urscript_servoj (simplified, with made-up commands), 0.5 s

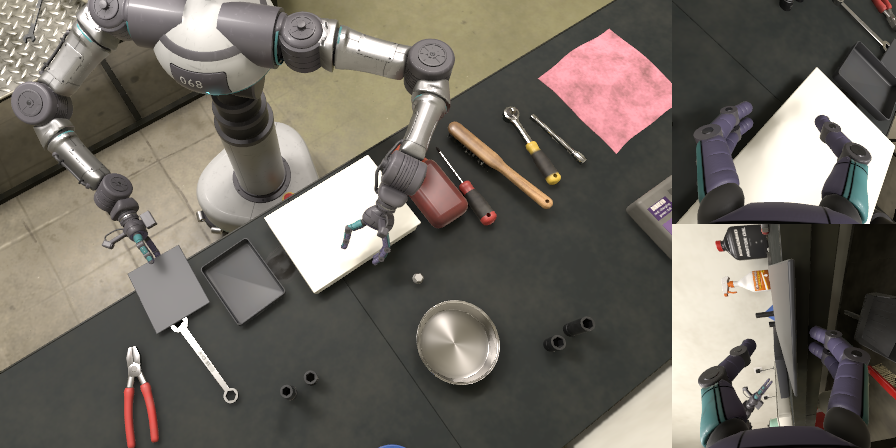R joints 63 41 88 94 -63 17 133, 448 -36 6, 70 70 -11, -8 -8 -99, 44, tips 0 -29 96, 8 26 97, -8 26 97. L joints 85 92 97 103 103 48 -87, 370 362 79, 65 -28 -71, -15 -96 24, 52, tips 0 32 96, 8 -31 97, -8 -31 97. Torso joints 171. Camera 651 369 965, -34 -7 -94, -19 98 0
right: servoj([1.0957, 0.7069, 1.5396, 1.6481, -1.0984, 0.2892, 2.3131])
right: rq_move(119)
right: set_thumb([0.000, -0.029, 0.096])
right: set_index([0.008, 0.026, 0.097])
right: set_middle([-0.008, 0.026, 0.097])
left: servoj([1.4781, 1.6089, 1.6946, 1.7917, 1.7900, 0.8399, -1.5224])
left: rq_move(96)
left: set_thumb([0.000, 0.032, 0.096])
left: set_index([0.008, -0.031, 0.097])
left: set_middle([-0.008, -0.031, 0.097])
set_torso([0.171])

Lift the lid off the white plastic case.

right: servoj([1.1267, 0.9322, 1.4324, 2.0072, -0.9430, 0.4333, 2.1213])
right: rq_move(69)
right: set_thumb([0.000, -0.036, 0.096])
right: set_index([0.008, 0.035, 0.097])
right: set_middle([-0.008, 0.036, 0.097])
left: servoj([1.4781, 1.6069, 1.6944, 1.7886, 1.7913, 0.8402, -1.5239])
left: rq_move(94)
